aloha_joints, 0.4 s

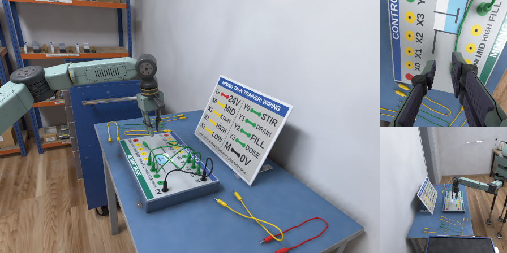R joints -42 106 83 80 80 94 60, 826 -1 145, 12 0 -99, -98 17 -12, 25. Torso joints 581. Base. Camera 302 -663 560, 67 61 -43, 69 -72 6
[-0.729, 1.850, 1.453, 1.400, 1.391, 1.641, 1.040, 0.21, 0.581, 0.000, 0.000, 0.000]

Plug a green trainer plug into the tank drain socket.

[-0.669, 1.889, 1.583, 1.384, 1.473, 1.749, 1.158, 0.21, 0.581, 0.000, 0.000, 0.000]
